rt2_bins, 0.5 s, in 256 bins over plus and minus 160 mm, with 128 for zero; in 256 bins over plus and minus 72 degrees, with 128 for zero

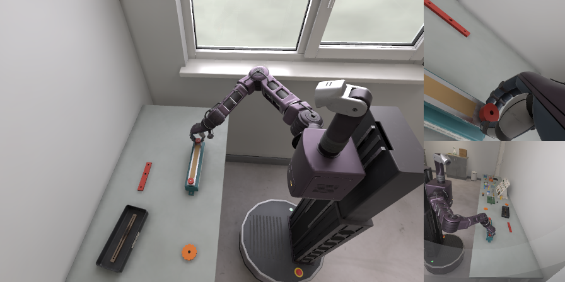R 515 -250 73, 0 0 -100, 98 -18 0, 20, tips 12 22 104, 20 56 105, 5 55 105, -9 36 47, -18 35 43. Base. Camera 341 432 942, 9 -61 -78, -99 -10 -4

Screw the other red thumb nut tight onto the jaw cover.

0 128 128 128 128 128 109 159 127 111 132 129 139 130 128 140 131 128 127 128 128 128 128 128 128 128
